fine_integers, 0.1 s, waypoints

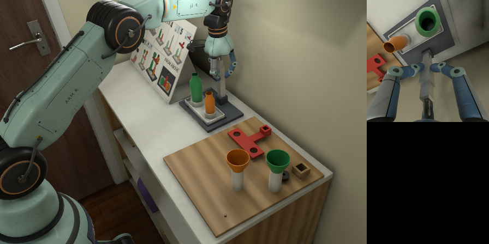R 616 172 131, 1 -1 -100, 85 52 0, 17, tips 0 -18 146, 12 8 145, -16 9 146. Base. Camera 115 -603 714, 31 70 -65, 87 -48 -11
61647,17194,13095,15269,27296,-49,1729,0,-1750,14556,1210,750,14453,-1569,923,14591,0,0,0

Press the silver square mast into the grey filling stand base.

61644,17154,13300,15263,27297,-40,4207,0,-3073,14565,2477,1455,14558,-2641,1553,14600,25,2,-1
